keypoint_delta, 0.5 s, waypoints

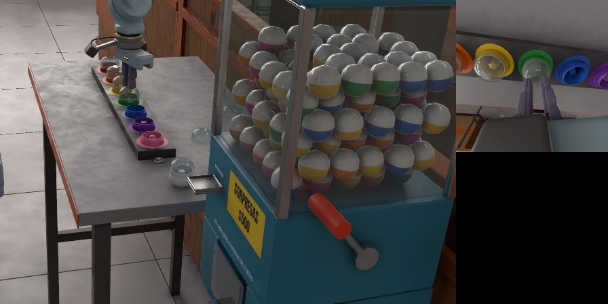R -192 629 1662, 0 100 0, 64 0 -77, 13. Base. Camera 703, 3 43 90, 100 -8 0

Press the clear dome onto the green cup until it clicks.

R500514500500500499500500499 B500500500
